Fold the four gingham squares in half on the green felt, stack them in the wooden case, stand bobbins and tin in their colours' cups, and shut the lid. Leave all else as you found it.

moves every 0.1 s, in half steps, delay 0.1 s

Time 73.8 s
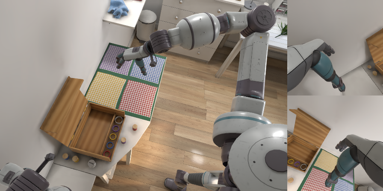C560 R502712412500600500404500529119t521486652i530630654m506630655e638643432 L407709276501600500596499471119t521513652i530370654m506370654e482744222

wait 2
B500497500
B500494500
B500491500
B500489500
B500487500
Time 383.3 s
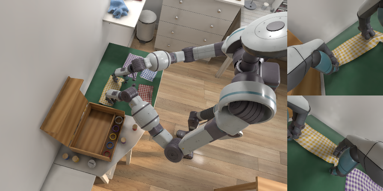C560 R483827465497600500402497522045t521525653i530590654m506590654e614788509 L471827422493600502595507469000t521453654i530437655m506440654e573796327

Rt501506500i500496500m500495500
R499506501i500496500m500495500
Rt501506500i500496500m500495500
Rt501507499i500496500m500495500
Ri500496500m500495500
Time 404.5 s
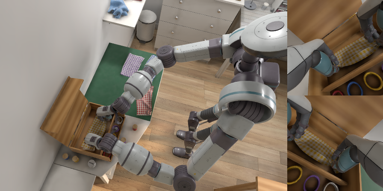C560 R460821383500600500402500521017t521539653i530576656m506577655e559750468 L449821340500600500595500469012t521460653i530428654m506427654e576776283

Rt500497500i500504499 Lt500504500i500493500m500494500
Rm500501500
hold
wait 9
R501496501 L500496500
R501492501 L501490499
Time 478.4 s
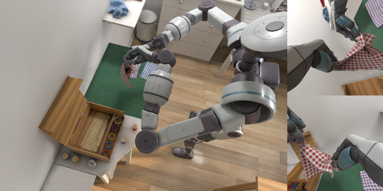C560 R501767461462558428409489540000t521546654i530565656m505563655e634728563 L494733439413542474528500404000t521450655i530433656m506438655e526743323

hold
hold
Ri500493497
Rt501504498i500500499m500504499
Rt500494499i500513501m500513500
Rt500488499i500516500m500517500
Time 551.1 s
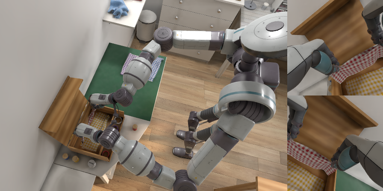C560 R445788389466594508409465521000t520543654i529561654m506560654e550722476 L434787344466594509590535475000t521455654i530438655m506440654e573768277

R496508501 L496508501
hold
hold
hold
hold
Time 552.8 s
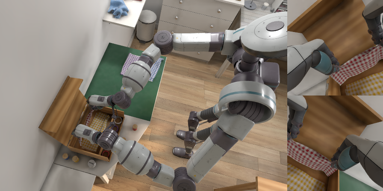C560 R440793391459591510412458521000t520543654i529561654m506560654e551727473 L429793345459591511587542475000t521455654i530438655m506440654e574772280

R485532505502500510500e517560491 L485530505503500508500
R489538503e518564487 L487534504502500507500
R490538504e520562488 L489536503
R494534503500500500500e520554488 L492534500
R507536501500500497500e515540493 L504536501500500497500
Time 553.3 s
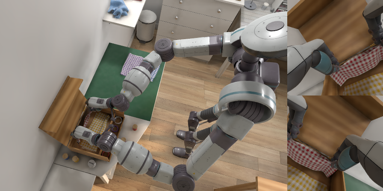C560 R438801391457589510413455521000t520543654i529561654m506560654e555741471 L426801346456589512586546476000t521455654i530438655m506440654e575776284

R517530497499500496500 L514530500498500493500
R518518495497500494500 L518520495497500492500
R521520495497500492500 L523522494497500492500
R520520494498500490500 L523522494498500490500
R520518494497500489500 L520518494497500489500
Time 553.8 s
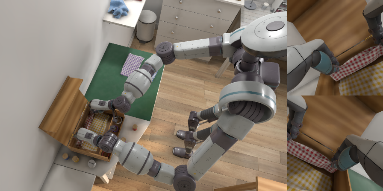C560 R443808390462592509411461522000t520543654i529561654m506560654e557745471 L431808345462592511588540475000t521455654i530438655m506440654e577776283

R521516493497500489500 L520516494497500489500
R521516495497500489500 L520516494497500489500
R521516493497500489500 L520516494497500489500
R520516494497500489500 L520514494497500489500
R518514493497500489500e499498499 L521516495497500489500
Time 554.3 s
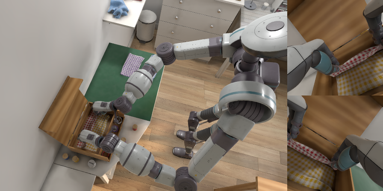C560 R448812389471596506407470523000t520543654i529561654m506560654e558747471 L436812343471595508592530474000t521455654i530438655m506440654e577774280

R520514494498500487500 L520516494497500489500
R520512494498500487500 L520516494496500487500
R520516494497500489500 L520514494496500487500
R518516495497500489500 L518514495496502487500
R518514495497500489500 L518514495497502489500
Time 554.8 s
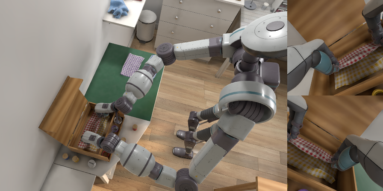C560 R454816387482598504405482523000t520543654i529561654m506560654e559748471 L442816342482598505594519473000t521455654i530438655m506440654e577773278

R520514494497500489500 L520516494497500489500
R520516494497500489500 L521518495497500489500
R518516495497500489500 L518516495497500489500
R515514495497500489500 L517514497497500489500
R513512496498500490500 L513512496498500490500
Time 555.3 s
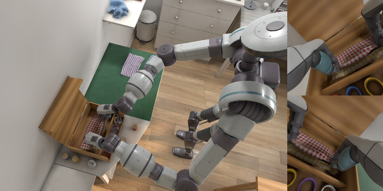C560 R459820386491600502403490524000t520543654i529561654m506560654e559750471 L447820341490599503596510473000t521455654i530438655m506440654e577771277

R510510496498500490500 L510508496497500492500
R507508498 L506506497498500493500
R504504499499500496500 L503504500499500496500
Re497494503
hold
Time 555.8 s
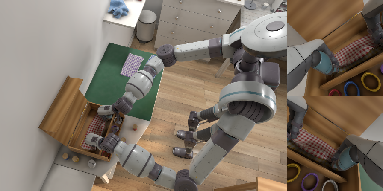C560 R461822385496600501403496524000t520543654i529561654m506560654e559750470 L449822340495600501596505472000t521455654i530438655m506440654e576771277

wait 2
Ri500492497
Rt502511496i500499499m500504500 Lt501492497i500501499m500497500
Rt501501498i500509501m500513501 Lt501501498i500491500m500488500
Rt501494499i500515500m500517501 Lt501508499i500490499m500484500
Rt501491500i500517500 Lt501510500i500483501m500484501
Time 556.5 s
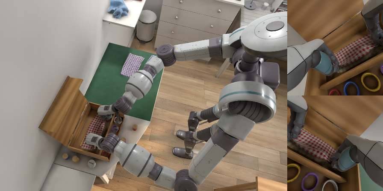C560 R461821385496600501403496524004t521545653i530567655m506571654e559749470 L449822340495600501596505472004t521456653i530432654m505430654e576771277

Rm500509500 Li500488500
Rt500497500i500506500m500504500 Lt500503500i500493500
hold
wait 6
R501498499 L501496499
R503494500 L503492497
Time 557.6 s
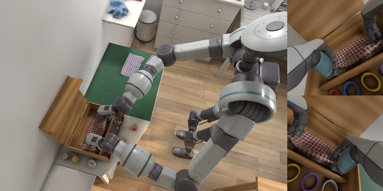C560 R461821385496600501403496524022t521537653i530579654m506579654e559749470 L449822340495600501596505472022t522463653i530421654m505420655e576771277

R504488499 L503486497
R506482500501500501500 L506482497
R508478497 L510478498
R511474497 L514474497
R514470494 L515470495
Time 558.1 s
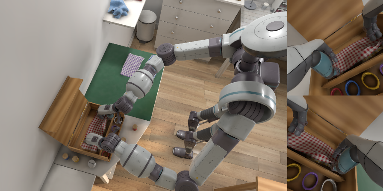C560 R462818385495600501403495524022t521537653i530579654m506579654e559748472 L450818340495600501596505473022t522463653i530421654m505420655e577769274

R513466496 L514466494
R510466498e495482511 L510468496
R506466500 L506468500
R501466501 L501466501
R503468503 L501466501
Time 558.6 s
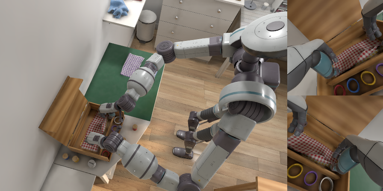C560 R465809384495600501403495524022t521537653i530579654m506579654e558745475 L453809339495600501596505473022t522463653i530421654m505420655e578766271

R503464503 L503464503
R503462503 L503464503
R501464504 L503464506
R501468504e495480511 L501468504
R501472504 L501472504
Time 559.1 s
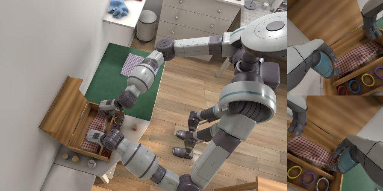C560 R465799385495600501403495524022t521537653i530579654m506579654e557741477 L453799340495600501596505473022t522463653i530421654m505420655e576763270

R501476504 L501476504
R503484503 L501484504
R501490501 L500488503
R499494501
hold
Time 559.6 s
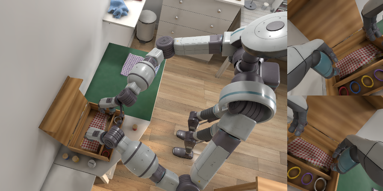C560 R466796386495600501403495524022t521537653i530579654m506579654e556739478 L454795341495600501596505473022t522463653i530421654m505420655e575762269

R500500500
hold
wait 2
R503500506t500496500i500503500m500504500 L504498504t500504500i500497500m500497499
R509498511i500504500 L509496511i500496500m500496499
R517494522 L516494521m500497500
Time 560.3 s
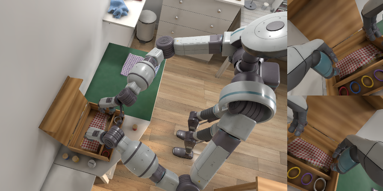C560 R466795386495600501403495524025t521535653i530581654m506581654e557739480 L454795341495600502596505473025t521465653i530419654m505419654e575762270

R523490531 L522492532
R531488543e514496552 L531488543
R536486549e518494559 L535486550
R541486556e521496565 L539486554
R542488557e527498565 L541486559
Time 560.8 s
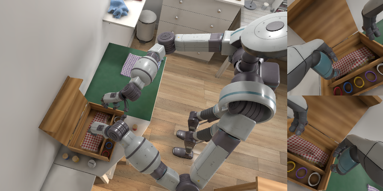C560 R473793396495600501403494524030t521533653i530583655m506583654e561739493 L461792351495600502596505473030t521467653i530417654m505417655e575764272

R544492559e528500563 L544490559499502499500
R542490557e529498562 L541490559
R544496559499502499500e531500560 L541496559
R544498559e534500560 L541498559501502499500
R544498556501502499500e535498556 L542498557
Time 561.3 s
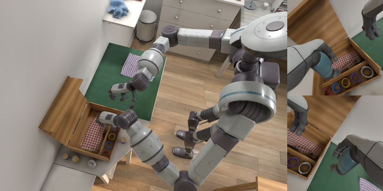C560 R484791411495600501403495525030t521533653i530583655m506583654e569739509 L471790366495600501596505472030t521467653i530417654m505417655e574769277

R544500556501502499500e535498553 L542500557
R545502554e538500553 L544502556499502499500
R546504556500502497500e539500554 L544502559
R545500554500502497500e542498552 L542500557500504497500
R544500556e543496550 L542502557
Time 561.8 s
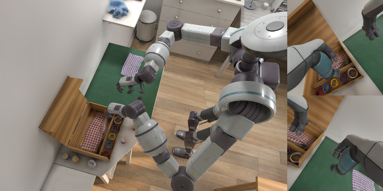C560 R495791425495600501404495526030t521533653i530583655m506583654e579739523 L482790380496600501595504470030t521467653i530417654m505417655e573774284

R544502556500502497500e545496551 L541502556
R546506556500504497500e546496550 L542504557499502499500
R546504556e548496549 L542502557
R544500556e550492549 L541500559500502500500
R544504556500502497500e552492547 L542504557500502497500
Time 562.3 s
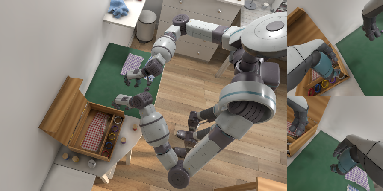C560 R507791439496600501404496528030t521533653i530583655m506583654e591738536 L493791395497600501595503468030t521467653i530417654m505417655e571780293

R544502556e553490546 L541502559
R542504557e555490544 L539502557499504499500
R542506557500502500500e556490546 L539506557
R541504559e559488543 L538504559
R541504559500502497500e560486541 L539506560501502499500
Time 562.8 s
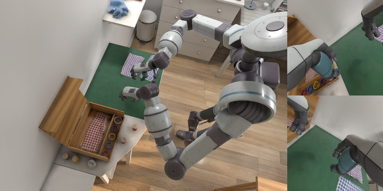C560 R518792454496600501405496530030t521533653i530583655m506583654e605735548 L503792410498600501594502466030t521467653i530417654m505417655e569786305

R542506557500502497500e563484538 L539504560
R542508557e564484537 L539508560499502499500
R541508559500502500500e567484537 L539508560499502499500
R542510560499502499500e569484535 L539510560
R542510560500504497500e569482533 L538510561500502500500
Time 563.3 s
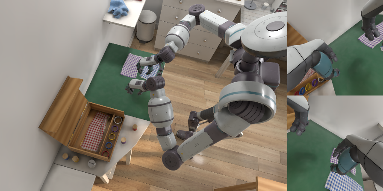C560 R528794469497600501405497531030t521533653i530583655m506583654e622731558 L513794425499600501594501465030t521467653i530417654m505417655e569791318

R541510559e568478530 L537508560500502500500
R539510557 L537510560500502500500
R539514560499502499500 L538514559500502497500
R539514560 L537514560
R539514560 L535512559500502500500e501510551
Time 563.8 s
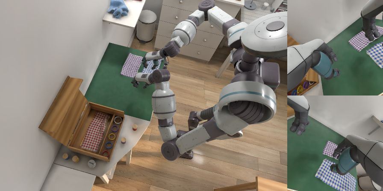C560 R538797484499600500406499533030t521533653i530583655m506583654e641726565 L522796440500600500593501463030t521467653i530417654m505417655e570795332

R538514559501502499500 L537514560500504500500e501508548
R538514559 L535514559e504508551
R536514557499502499500 L535516559e508510552
R536516557499502499500 L535516559499502499500
R536518557 L535518559
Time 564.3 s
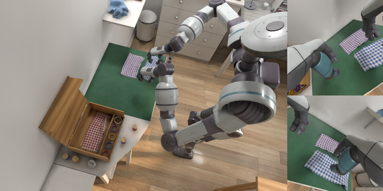C560 R548801499500600500406500534030t521533653i530583655m506583654e658720569 L531800456500600500592500462030t521467653i530417654m505417655e571797345

R536520557500502500500 L532518559501502499500
R536524557 L534524557
R534526557500502500500 L534526557
R532528556500502500500 L531530555500502500500e512504539
R531528552500502500500 L528528552
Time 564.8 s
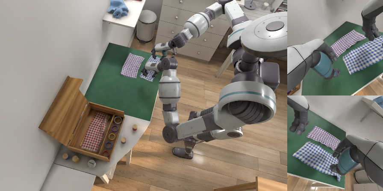C560 R557807514500600500407500536030t521533653i530583655m506583654e672714570 L539806471501600500592499461030t521467653i530417654m505417655e575799357

R525526543 L524524545
R520522534 L519522535
R513514524 L512514525501502501500
R509508517 L507510515
R504506507500502500500 L504506507
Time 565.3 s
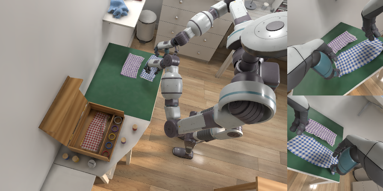C560 R562812523500600500407500536030t521533653i530583655m506583654e678711569 L544811480500600500591500459030t521467653i530417654m505417655e577800363

hold
R500500500
hold
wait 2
R500502497 L503502500
R501506496500498500500 L506504497
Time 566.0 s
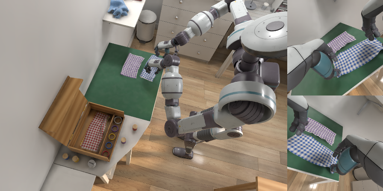C560 R563813523500600500407500537030t521533653i530583655m506583654e679711569 L545812481500600500591500459030t521467653i530417654m505417655e578800363

R504510493 L511510494499500499500
R507514493500498500500 L514514491
R507518490500498497500 L517518491499500499500
R508522491500496497500 L517522491499498499500
R505524491 L515526493
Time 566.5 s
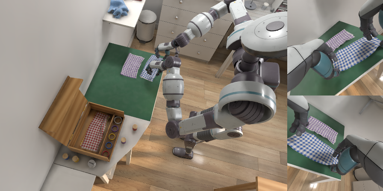C560 R564816521501600500406501535030t521533653i530583655m506583654e678712569 L548816479501600499591499459030t521467653i530417654m505417655e580802361

R504526496499496499500e490504502 L511528494499500496500e507504487
R503528497 L507528496
R500526500 L503530497
R501528499 L503530500
R500522500 L503526500
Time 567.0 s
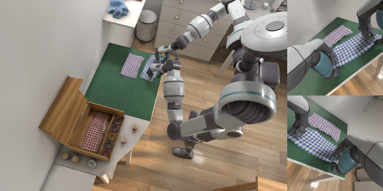C560 R565823521502600499406502533030t521533653i530583655m506583654e676714569 L550823478503600499591497460030t521467653i530417654m505417655e582803358

R500518500 L500518500
R500512500 L500514500
R500506500
hold
L500500500
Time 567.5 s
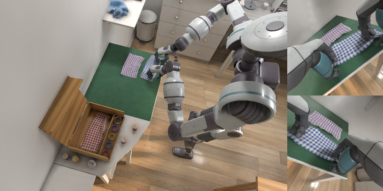C560 R565826521502600499406502533030t521533653i530583655m506583654e675716569 L550826478503600499591497459030t521467653i530417654m505417655e583804358

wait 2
R500502500 L500502500
R500504500 L500504500
R500504500 L500504500
L500504500
R500502500 L500504500
R500504500 L500506500
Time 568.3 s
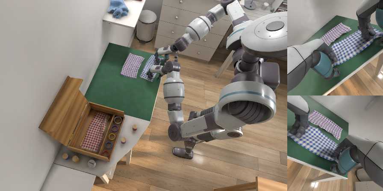C560 R565826521502600499406502533030t521533653i530583655m506583654e675716569 L550827478503600499591497459030t521467653i530417654m505417655e584804357

R500504500 L500506500
R500504500
L500502500
hold
hold
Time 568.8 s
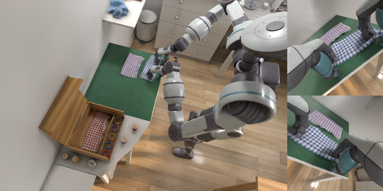C560 R565827521502600499406502533030t521533653i530583654m506583654e674716569 L550828478503600499591497460029t521467653i530417654m506417655e584804357

Lm501499500
L500498500
L499496501i500500501
L499496501500498503500
L496496501
L496500501m499500500
L496504501i500500499
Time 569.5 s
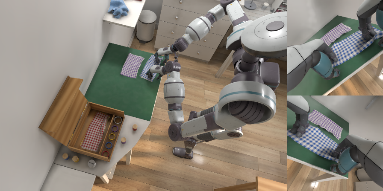C560 R565827521502600499406502533030t521533653i530583654m506583654e674716569 L550827478502600499592498460030t521467653i530417655m506416655e584804358

L499508501
hold
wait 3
R499502501 L499502499m501500500
R499504501 L499504499
R500506500500500497500 L500504500501500499500
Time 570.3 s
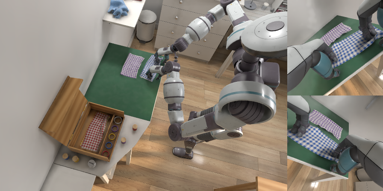C560 R565827521502600499406502533029t521533653i530583654m506583654e674716569 L549828478501600499592498460030t521467653i530417654m506417654e584804357

hold
R500504500
hold
Rm500501501 Lm499500501
Ri500501501 L500504500
hold
Lm500499501
hold
Rt500503500i500496500m500496500 Lt500497500i500502500m500503500
Rt500505500i500494500m500495500 Lt500496500i500504500m500505500
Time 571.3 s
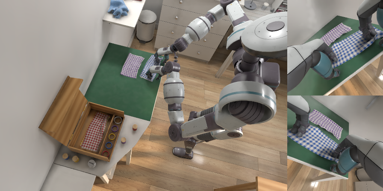C560 R565827521502600500406502533029t521533653i530582655m506583655e674717569 L549828478502600499592498460029t521467653i530417654m506417654e584804357

Ri500494500m500494500 Lt500496500
R503504500t500504500i500493499m500494499 Lt500496500i500504500m500504500
Rt500504500i500498499m500494500 Lt500497500i500504500m500504500
Rt500504500m500495500 L501504501t500497500i500504500m500504500
Rt500504500m500495500 Lt500497500i500505500m500504500
